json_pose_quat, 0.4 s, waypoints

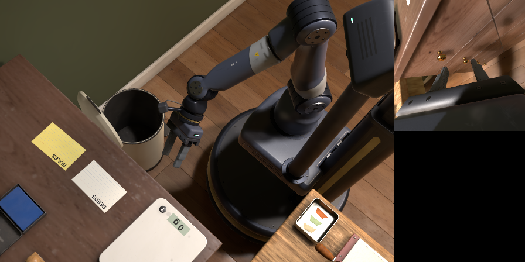R 221 429 729, -18 70 -69, 86 -23 -46, 56. Camera -88 784 1897, 24 -36 -90, -73 -68 7
{"arm": {"position": [0.221, 0.429, 0.729], "rotation": [0.375, -0.775, -0.494, -0.122], "gripper": 0.056}}

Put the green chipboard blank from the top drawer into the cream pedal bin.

{"arm": {"position": [0.222, 0.406, 0.739], "rotation": [0.374, -0.774, -0.497, -0.118], "gripper": 0.109}}
